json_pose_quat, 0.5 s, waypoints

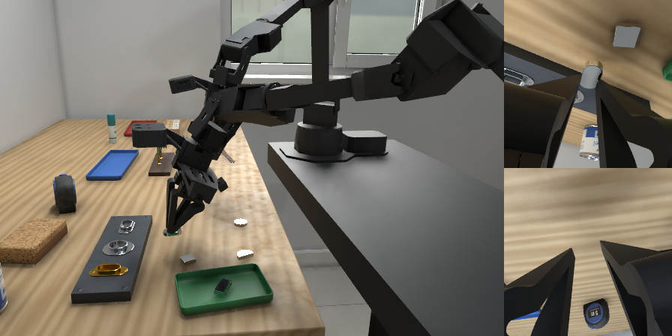R 376 -197 117, 23 4 -97, -6 100 3, 24. L 459 6 58, 45 2 -90, -12 99 -4, 14. Camera 435 616 338, -16 -94 -30, -99 16 2
{"right": {"position": [0.376, -0.197, 0.117], "rotation": [0.115, -0.027, 0.993, 0.016], "gripper": 0.024}, "left": {"position": [0.459, 0.006, 0.058], "rotation": [0.229, -0.065, 0.971, -0.006], "gripper": 0.014}}

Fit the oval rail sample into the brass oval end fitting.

{"right": {"rotation": [0.114, -0.028, 0.993, 0.016]}, "left": {"position": [0.526, 0.063, 0.056], "rotation": [0.220, 0.005, 0.974, -0.061], "gripper": 0.004}}
